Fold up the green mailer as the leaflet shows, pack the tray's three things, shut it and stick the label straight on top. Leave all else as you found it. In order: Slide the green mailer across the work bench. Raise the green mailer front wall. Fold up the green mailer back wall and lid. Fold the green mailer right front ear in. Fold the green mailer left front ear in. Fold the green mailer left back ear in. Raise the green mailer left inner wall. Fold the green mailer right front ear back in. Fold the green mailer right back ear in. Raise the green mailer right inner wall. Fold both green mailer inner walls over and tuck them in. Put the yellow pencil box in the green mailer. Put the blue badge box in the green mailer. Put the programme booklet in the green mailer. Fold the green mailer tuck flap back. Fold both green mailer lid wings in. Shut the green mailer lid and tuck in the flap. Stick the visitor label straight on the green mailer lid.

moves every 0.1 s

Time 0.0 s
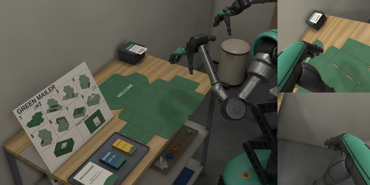C537 R607733696499600500446500584096t515488623i521606624m504606625r487607622l472604602e698697711 L547742617500600501554501416096t515512623i521394624m504394625r487393622l472396602e594750544

hold
R500496500e502490499 L500496500e500501504
R501490499e504475496 L500490499e500500510
R501485500e506467494 L501486499e500498512
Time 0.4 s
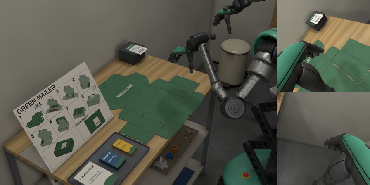C537 R607730696500600500446500584096t515488623i521606624m504606625r487607622l472604602e699692710 L547739616500600501554501416096t515512623i521394624m504394625r487393622l472396602e594750546

R501489500e504472495 L501489500e501498510
R500497500e502485497 L500497501e501501508
R499501501e501495499 Le500503504
hold
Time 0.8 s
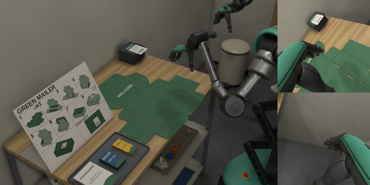C537 R607729696500600500446500584096t515488623i521606624m504606625r487607622l472604602e700685709 L547738617500600501554501416096t515512623i521394624m504394625r487393622l472396602e594750550

hold
hold
R501499499
B499504503
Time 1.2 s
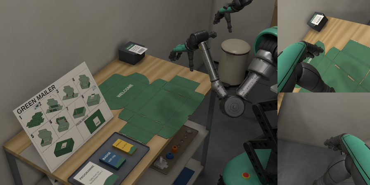C537 R607729696500600500446500584096t515488623i521606624m504606625r487607622l472604602e700685709 L547738617500600501554501416096t515512623i521394624m504394625r487393622l472396602e594750550

B497509507
B494516512
B492521516
L499500497 B490527521
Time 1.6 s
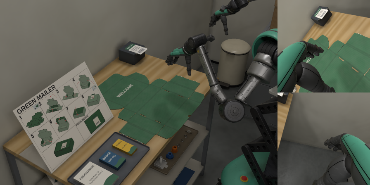C537 R599729687499600500443500582096t515488623i521606624m504606625r487607622l472604602e693685704 L542738605500600501557501418096t515512623i521394624m504394625r487393622l472396602e591750542

B489531524
B487536527
B486539530
B484542533
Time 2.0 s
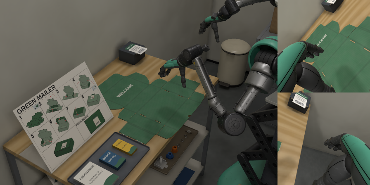C537 R585729669500600499437500578096t515488623i521606624m504606625r487607622l472604602e676685691 L534738583500600501563501422096t515512623i521394624m504394625r487393622l472396602e587750522

B483544535
B482547537
B482548537
B482548537
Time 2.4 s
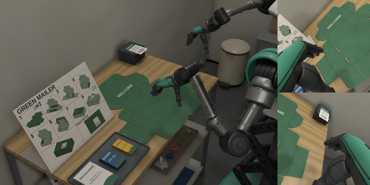C537 R564729636500600500428500569096t515488623i521606624m504606625r487607622l472604602e654685672 L524738545500600501572501430096t515512623i521394624m504394625r487393622l472396602e585750494

B483547537
B483546536
B484544534
B484541532
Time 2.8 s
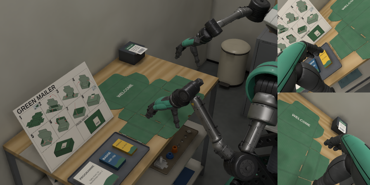C537 R549729606500600500421500562096t515488623i521606624m504606625r487607622l472604602e635685651 L519738511500600501579501438096t515512623i521394624m504394625r487393622l472396602e585750467

B486538530
B487534527
B490529523
B491524519
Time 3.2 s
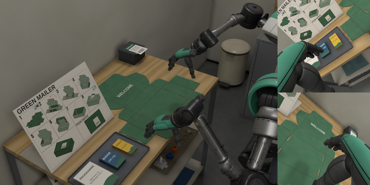C537 R541729583500600500417500555096t515488623i521606624m504606625r487607622l472604602e622685634 L517738486500600501583501444096t515512623i521394624m504394625r487393622l472396602e587750446

B493519515
B495514510
B498508506
hold
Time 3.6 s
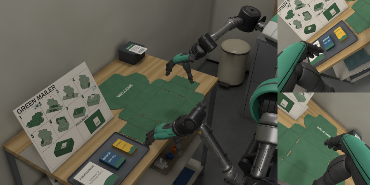C537 R538729575500600500415500553096t515488623i521606624m504606625r487607622l472604602e617685626 L518738477500600501585501447096t515512623i521394624m504394625r487393622l472396602e588750437

hold
hold
hold
hold
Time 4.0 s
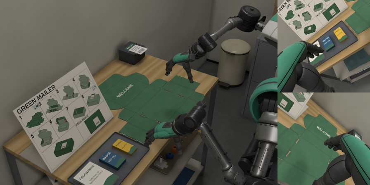C537 R538729575500600500415500553096t515488623i521606624m504606625r487607622l472604602e617685626 L518738478500600501585501447096t515512623i521394624m504394625r487393622l472396602e588750437

hold
hold
hold
hold
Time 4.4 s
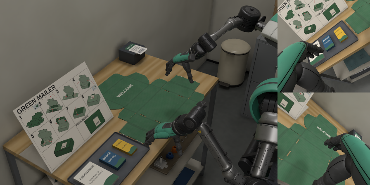C537 R538729575500600500415500553096t515488623i521606624m504606625r487607622l472604602e617685626 L517738478500600501585501447096t515512623i521394624m504394625r487393622l472396602e588750437

Lt514491502i501494498m500498500
Lt545464498i502482491m500486497r499494498l499499499
Lt560434481i504473484m500477494r498484493l497496498
Lt542414461i505470477m500465485r496469483l493489492
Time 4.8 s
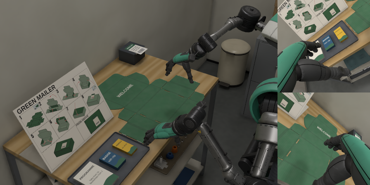C537 R538729575500600500415500553096t515488623i521606624m504606625r487607622l472604602e617685626 L517738478500600501585501447087t559482622i523379617m504381623r487387619l471396602e588750437

Lt502417453i503480483m500468482r496475485l489481483
Lt480445467i502490490m500481487r497480484l492487488
Lt479473484i501495494m501490490r499490490l495493492
hold
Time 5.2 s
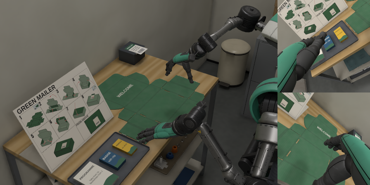C537 R538729575500600500415500553096t515488623i521606624m504606625r487607622l472604602e617685626 L517738478500600501585501447028t559398575i526361603m504349604r483356599l462381590e588750437

Lt495497499i500496496r500498497l498497496
Rt515509502i501506498m500502500
Rt545536498i502518491m500514497r499507498l499501499 Lt498500501
Rt559566481i504527484m500523494r498516493l497504498 Lt499500500i500497496l499496495
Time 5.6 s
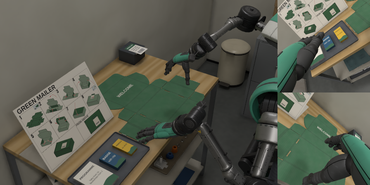C537 R538729575500600500415500553094t545507625i522616620m504615624r487611621l472604603e617685626 L517738478500600501585501447029t555397575i526358599m505347602r483356597l461381589e588750437

Rt542586461i505531477m500535485r496531482l493511492
Rt503583453i503520483m501529483r496525485l489519483
Rt481556466i502510490m501519487r497520484l492513488 Li501496496l500498497
Rm500511490r499509491l495507492
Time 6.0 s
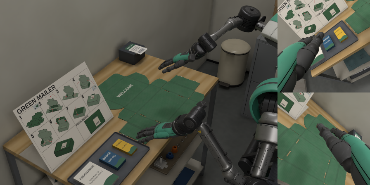C537 R538729575500600500415500553030t565599575i526641600m505649607r483641602l462619590e617685626 L517738478500600501585501447030t555396575i527357598m505347602r483356597l460379588e588750437

Rt488508498i501503496r499506494l498503496 Li501498497
Rt494502500i500502497
R501501499499500500500t497501500r500501499 Li500501501
R502503496497499499500m500501499r500501499l500501499
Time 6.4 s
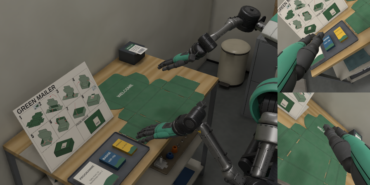C537 R538729575500600499415500553029t556604574i527643597m504653603r482645598l461619590e617685626 L517738478500600501585501447030t555396575i527356596m505347602r483356597l461379588e588750437

R503506492494497497500l500501499
R505509487491496496500r500499500l499503496e501505503
R507511482487495495500r500499501e502506504
R509512477483493493500l499503496e503510506
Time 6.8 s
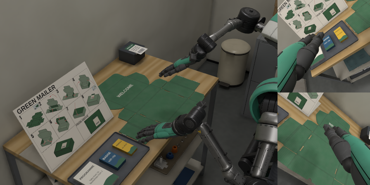C537 R540733569506599487413512548030t556604574i527643597m504654602r482645598l461620589e617687628 L517738478500600501585501447030t555396575i527356597m505347602r483356597l461379588e588750437

R512510472479492493500e503513507
R514508468475493493500e504515508
R514503464471493492500e505519509
R515496462467493492500e506520509
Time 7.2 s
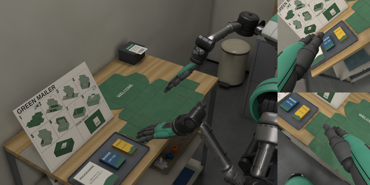C537 R546735554520587455411535529030t556604574i527643597m504654602r482645597l461621588e619693631 L517738478500600501585501447030t555396575i527356597m505347602r483356597l461379588e588750437

R514489462464495493500e508521510
R512479464461498494500e510522511
R508470470458501494500e512525511
R502461478455504494500e514527511
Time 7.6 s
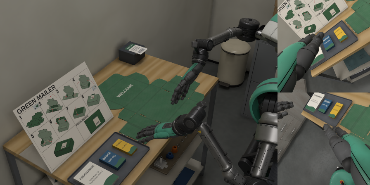C537 R552724537530541414415553496030t556604574i527643597m504654602r482645597l461621588e622703635 L517738478500600501585501447030t555396575i527356597m505347602r483356597l461379588e588750437

R495453489453509494500e515527510
R487450503453514493500e516528510
R478448516452519491500e516528508
R471451526451523487500e514528504
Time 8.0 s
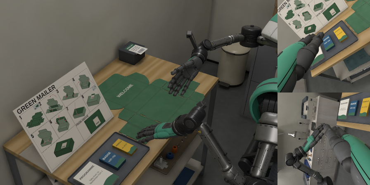C537 R545700539509474404419553478030t556604574i527643597m504654602r482645597l461621588e628714639 L518738478500600501585501447030t555396575i527356597m505347602r483356597l461379588e588750437

R467458533451525482500e512527501
R467469536453525478500e508525498
R468482538455524475500
R471497540456522472500
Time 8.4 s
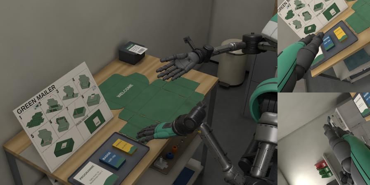C537 R531687553469429437426560468030t556604574i527643597m504654602r482645597l461621588e632724638 L518738478500600501585501447030t555396575i527356597m505347602r483356597l461379588e588750437

R475512543457521469500e504522493
R479525544457521467500e504523492
R484536545455520465500e503523490
R489541548449519463500e503524488
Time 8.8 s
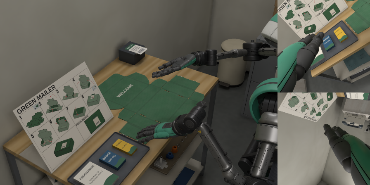C537 R519699577420441508447563443030t556604574i527643597m504654602r482645597l461621588e634733635 L518738478500600501585501447030t555396575i527356597m505347602r483356597l461379588e588750437

R494546551441520462500e503526485
R502552550434521462500e503527482
R512558547433521464500e507528483
R521563544438520466500e514527487
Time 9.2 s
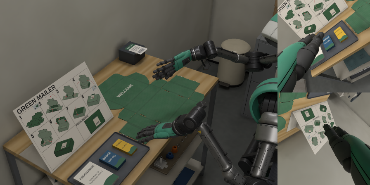C537 R519721597415511552453527416030t556604574i527643597m504654602r482645597l461621588e636744629 L517738478500600501585501447030t555396575i527356597m505347602r483356597l461379588e588750437

R529566543445519469500e522526491
R535565542452518473500e529523495
R539561541458517477500e534519498 Ll500501500
R540553537464515480500e534515499
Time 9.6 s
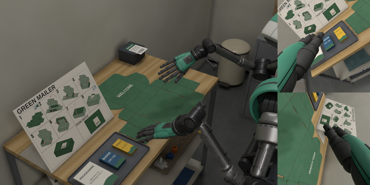C537 R534751615446576536435489425030t556604574i527643597m504654602r482645597l461621588e648754626 L517738478500600501585501447030t555396575i527356597m505347602r483356597l461379588e588750437

R540544531468514483500e532512499
R537536525472513486500e529510499 Ll499496495
R534528520477511488500e525507499
R529521516481509490500 Ll499496495
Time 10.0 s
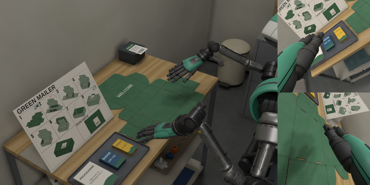C537 R553769626471596504418477447030t556604574i527643597m504654602r482645597l461621588e661758626 L518738478500600501585501447030t555396575i527356597m505347602r483356597l461380588e588750437

R524516513484507492500
R519511510488506494500
R513506507492504496500
R507503503496502498500
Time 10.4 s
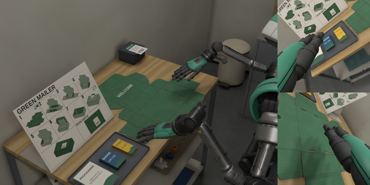C537 R560774629478597490413475458030t556604574i527643597m504654602r482645597l461621588e667759626 L518738478500600501585501447030t555396575i527356597m505347602r483356597l461380588e588750437

hold
hold
R499503499 L500501503500501500500
R492520493 L499509520502509501500e504495493
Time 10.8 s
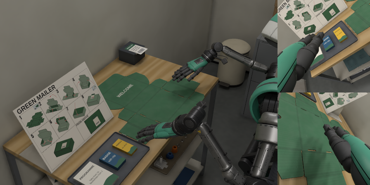C537 R560775629478597490413476458030t556604574i527643597m504654602r482645597l461621588e667759625 L517738479499600501584501445030t555396575i527356597m505347602r483356597l461380588e588750437

R484537487 L499518539504516502500e504496494
R484538487 L499524549504520502500
R490528492 L498525551505521502500
R496515496500500500500 L498525550505521503500
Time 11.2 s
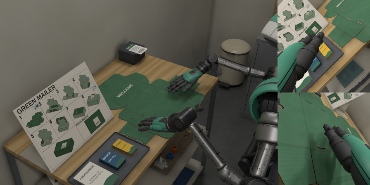C537 R555789624478597489413476458030t556604574i527643597m504654602r482645597l461621588e664763621 L516748500498600507564507424030t555396575i527356597m505347602r483356597l461380588e587749437

L498525550505520503500
L498527548505519502500
L498529547505518502500
R500500501 L499531546505517502500
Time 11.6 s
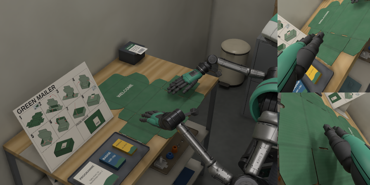C537 R555790624478597489413476458030t556604574i527643597m504654602r482645597l461621588e664763620 L515760520498599514541513410030t555396575i527356597m505347602r483356597l461379588e582750441

L499532546504516503500
L498534545504516503500
L498535544504515502500
L498536543504515502500
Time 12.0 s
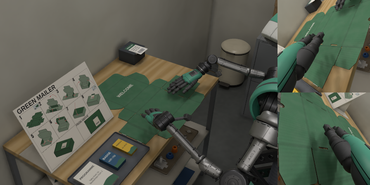C537 R555790624478597489413476458030t556604574i527643597m504654602r482645597l461621588e664763620 L514774539499598519520519404030t555396575i527356597m505347602r483356597l461379588e576754450

L498536543504515502500
L498536543504514502500
L498533541504513502500
L499521526502509502500
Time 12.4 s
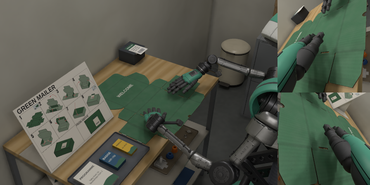C537 R555790624478597489413476458030t556604574i527643597m504654602r482645597l461621588e664763620 L513788554500597523503523403030t555396575i527356597m505347602r483356597l461379588e571758465

L500507510
R500499499
hold
hold
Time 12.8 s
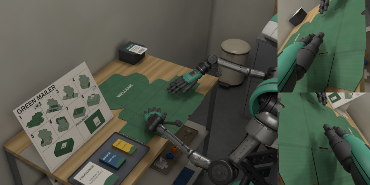C537 R555790624478597489413476458030t556604574i527643597m504654602r482645597l461621588e664763620 L513790557500597524499524403030t555396575i527356597m505347602r483356597l461379588e570759467

hold
R501508503 L499509501
R503516504 L499517502
R503519504500501500500 L499519502
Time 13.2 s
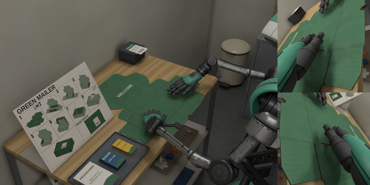C537 R555794625478597489412476458030t556604574i527643597m504654602r482645597l461621588e665763620 L512794557500597524499524403030t555396575i527356597m505347602r483356597l460379588e571759468

R502516502 L499516502501501500500
R501513501 L500514501
R500511500 L500511500500500500500
Rr500501499 L501507500
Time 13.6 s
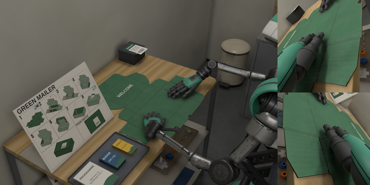C537 R555798626477597489413475459031t556604574i527644596m504656599r482646596l461621588e665764619 L512799558500597525499525403031t555396575i527356596m505345599r483355596l460379588e572760469

R500505499m500497503 L500506500m499501502r500500501
Rm500496504r500500499 L500505500r500500501l500501500
Rm500496505r500499500 Li500502502m499503504r500501502
Ri500498502m500497504
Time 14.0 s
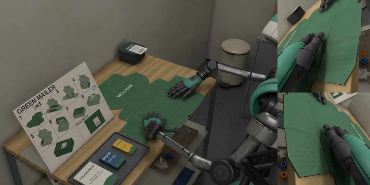C537 R555799626476597489413474459031t556604574i526644595m504656599r482646595l461621588e666764618 L512799558500596526499526404032t555396575i527355595m504344599r483354596l461381590e572761469

R501504499i500498503r500498502 L501503500i500502503r500502502l499496495
R503504499m501495506 L503504499i500502503m500504505
R508504498i501498503m501494507r500500501 L508504498m500504505r500502502l499496494
R514504496r501499502 L514504497i500503503l500498497
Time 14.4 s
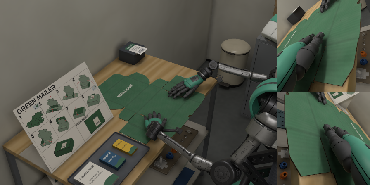C537 R557799625476596489413474459032t556604574i526645595m504656599r482647595l460621588e667764618 L514799557500596527499527404032t555396575i526355596m503344599r482354596l460379587e573761468

R520504495i501498502m501493508 L521504495m501506507l500501500
R525504494i501498502r501497503 L526504493
R529504493i501498503m502492509 L531504492i501503503m503507507l499497497e518504484
R532504492501498497500i501497504m502492509r500497503 L534504491i502503503r501502503
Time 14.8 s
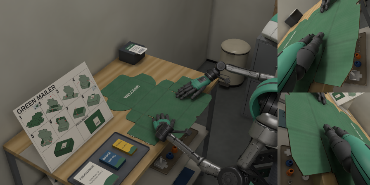C537 R567799623476596489413474459031t556604574i527645596m504655599r482645596l460621588e677765617 L524799555499596526500526404031t555396575i526356597m502345600r482355597l460380589e579762462

R534504492m502491510 L534504491
R533504492i501495505r500497503 L533505491497501499500m504506507r501502502l500498497
R529504493r501497503 L530505492m504506507r501504503l501500500
R525505494m502491509r501497503 L526505493
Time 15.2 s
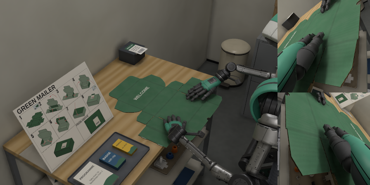C537 R579798620476596489413474458030t556604574i527643598m504654601r483644598l460621588e690763616 L537799552499596527500527404030t555396575i527357597m504346601r482356598l461379588e588763454

R521505495i500498502r500499502 L521504495m504507508r501502502l500501500
R517505496m502491509r500499502l500499500 L517504496497501500500
R510505497 L510504497m504507508l500501500
Ri500498502 L505505498497501499500r500502502l499496495
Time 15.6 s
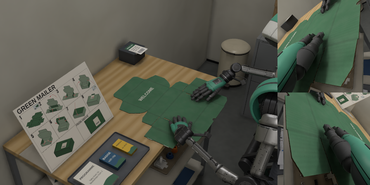C537 R584798619476596489413473459030t556604574i527643597m504654601r482644598l461619590e696762615 L542799551499596527500527404030t555396575i527357597m504346601r483356598l461382591e592762451

Rl499504495 Li500502503r500501502
Lm504507507l499495494
R502503500i500499501 L502503499i500502502r500501501
R500494502r500499501 L502494499r500502502
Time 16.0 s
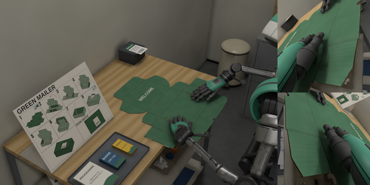C537 R584798619476597489413474459029t556604574i527643598m504653602r482644599l460621588e696762615 L542798551500596527500527404030t555396575i527358598m505347602r483356598l461379588e592762451

R497483507m503491509 L504484499i500501501m504507507
R496475518i500501500r500501499e489496513 L514483500m502506506r500499499
R496472529i500501499m500501500 L528487500i500498498m499499499
R492477539500501501500i500501499m498506494r500501498 L540494499500501500500m497495495e523499489
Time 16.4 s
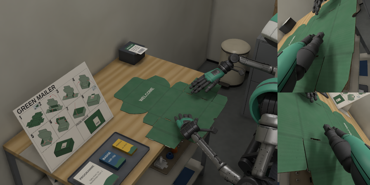C537 R583788628478597490413476458026t556604574i527643598m507647609r482644598l460621588e692760620 L550793550500597524499524403027t555396575i527358598m507352607r483356598l461379588e593761448

R486483546501504503500i500502498m498507493 L546498499501501500500m497494494
R481489550502506504500i500502497m498505494 L547501499501502500500l500501500
R478492550502506505500 L545502499
R476494550502506505500 L537505499501501499500l499498497
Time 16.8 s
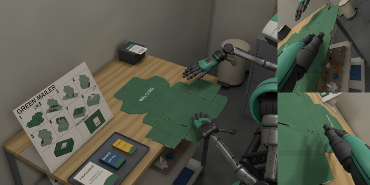C537 R574783649472596493411471464029t556604574i527642600m504653602r482644597l460621588e683758626 L569793550500597525497525403030t555396575i527357597m505347602r483356598l461382591e605760443

R475495549502507505500 L528508499501501499500l499496495
R475499546502507505500 L518513499
R476504541501507505500 L510517499
R475512535501506505500 L504519499e507502501
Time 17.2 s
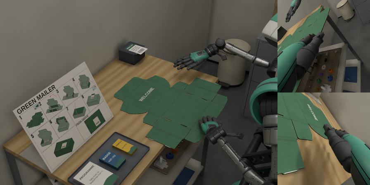C537 R565783666465594496410466471029t556604574i527641600m504653602r482644597l460621588e669755630 L576798550501597526497526403030t555396575i527357597m505347602r483356598l461380588e611759440

R474519529500506505500 L502519499e506502502
R474523520499505504500 L502516499
R474522512499503504500 L502511499
R473519499499501503500 Lr499500500
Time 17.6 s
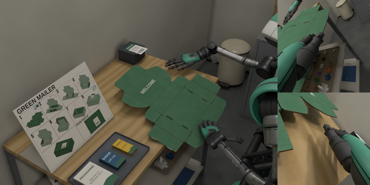C537 R552792676459591497411459478029t556604574i527641600m504653602r482644597l460621588e655753630 L577805550501597526497526404030t555396575i527357597m504347602r483354597l461379588e612759441

R472514487499498502500
R472509476498495501500
R472505469498493500500
R472504465498493500500 Ll499497496
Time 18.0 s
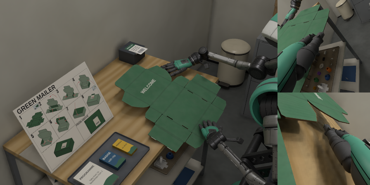C537 R540796665459591491414458473029t556604574i527641600m504653602r482644597l460621588e644751627 L577805549501597526497526404030t555396575i527357597m504347602r482354596l461379588e613759441

R472503464498493500500 Lr499501501
R472503464497492500500 Ll500498497
R473503467497492500500 Ll500501500
R483501479 Lr500502502
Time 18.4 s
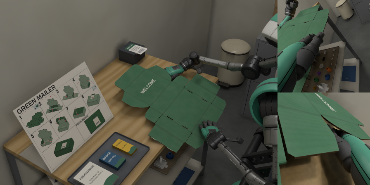C537 R529797650460590483417457465029t556604574i527641600m504653602r482644597l460621588e634748623 L577805549501597526497526403030t555396575i527357597m504347602r482355597l461380589e612759441

R494500492 Ll499498497
R501500500500500500500 L500500500l499496495
Ll499496494
L500498500
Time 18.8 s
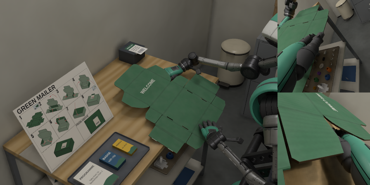C537 R528797649460590483417457465029t556604574i527641600m504653602r482644597l460621588e633748622 L577805549501597526497526403030t555396575i527357597m504347602r482355598l460379587e612759441

L500486500l500501500
L500473500500499500500
L498469505500496500500r500499499l500498497
L497473511499491500500
